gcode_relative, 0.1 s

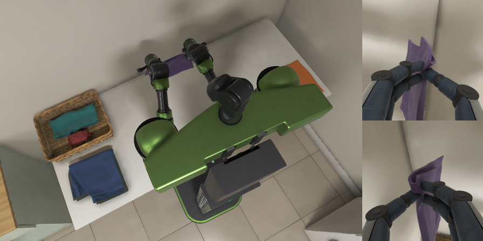R 612 -130 351, 37 -1 -93, -93 3 -37, 0, tips 0 -11 145, 12 5 146, -12 4 146. L 611 85 351, 37 1 -93, 93 3 37, 0, tips 0 9 144, 12 -5 144, -12 -6 145. Base. Camera -176 227 1560, 34 -12 -93, -42 -91 -3

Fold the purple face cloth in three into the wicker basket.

M100 (base) 1.3 32.0 0.0
